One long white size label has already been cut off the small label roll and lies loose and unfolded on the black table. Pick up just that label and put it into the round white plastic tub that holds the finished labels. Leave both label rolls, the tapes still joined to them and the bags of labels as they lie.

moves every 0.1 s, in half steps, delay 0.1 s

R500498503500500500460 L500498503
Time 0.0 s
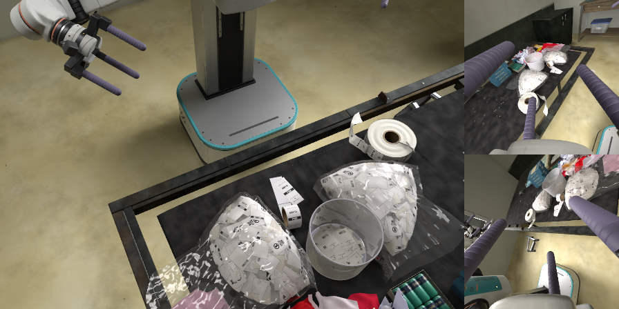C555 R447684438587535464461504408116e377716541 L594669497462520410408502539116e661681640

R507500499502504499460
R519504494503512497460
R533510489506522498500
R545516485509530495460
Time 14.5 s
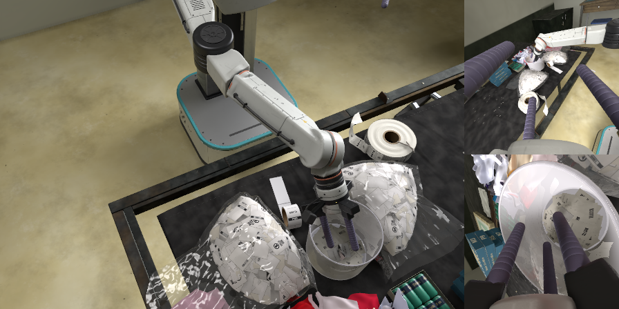C555 R571748358530577443406532493056e490694472 L594669497462520410408502539116e661681640

R491414511
R489406518499500498500
R486406523
R481414530499500498500e452468494
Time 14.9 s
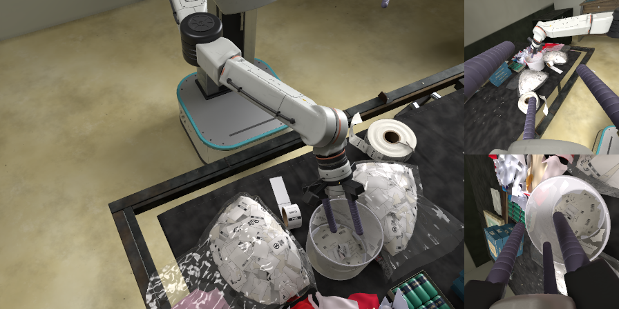C555 R570729361530576442406533493056e484685470 L594669497462520410408502539116e661681640

R475426541496500498500e437472492
R470442550e428474497
R466458559499498498500
R465470563499498498500
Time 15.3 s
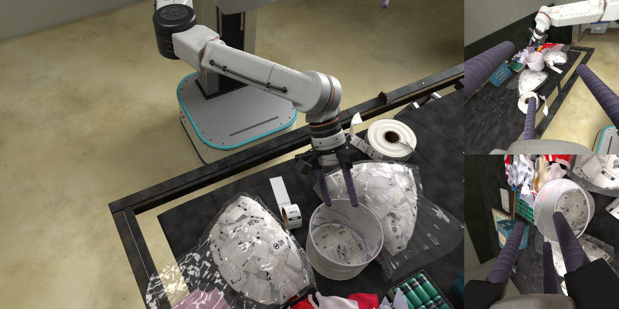C555 R565714371531574440406533492056e469678468 L594669497462520410408502539116e661682640

R467482556499500498500
R473490545
R484496527
R494500511
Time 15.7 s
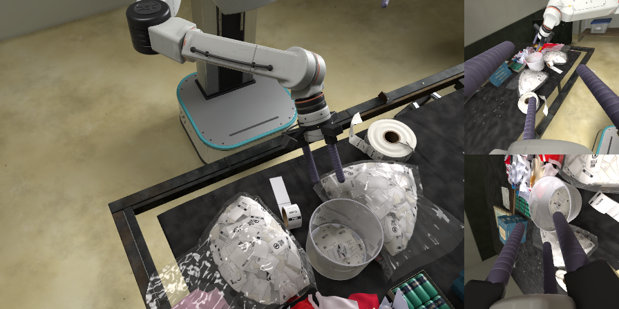C555 R558710382532573439406534492056e454675469 L594669497462520410408502539116e661681640

hold
hold
hold
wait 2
R499498498
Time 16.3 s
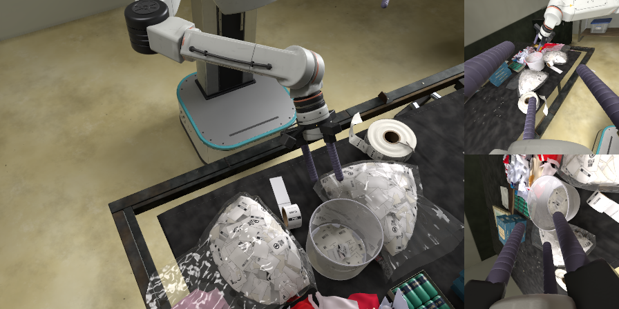C555 R558711382532573440406534492056e453674469 L594669497462520410408502539116e661681640

hold
hold
hold
hold
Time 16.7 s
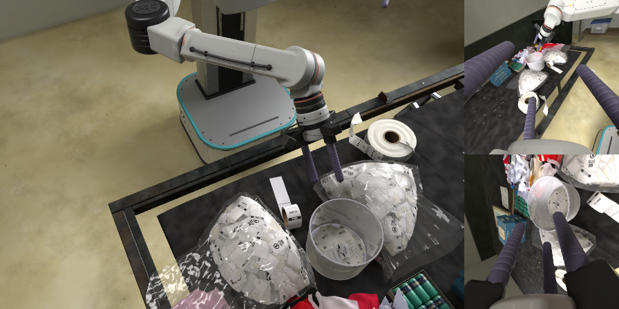C555 R558711382532573440406534492056e453674469 L594669497462520410408502539116e661681640

hold
hold
hold
hold
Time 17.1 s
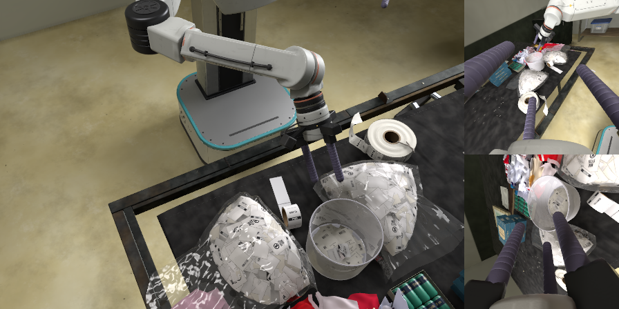C555 R558711382532573440406534492056e453674469 L594669497462520410408502539116e661681640

hold
hold
hold
hold
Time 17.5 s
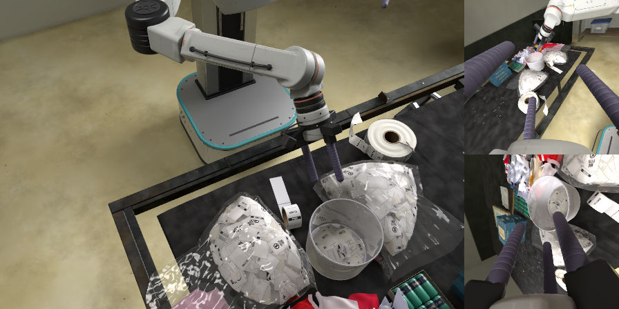C555 R558711382532573440406534492056e453674469 L594669497462520410408502539116e661681640

done
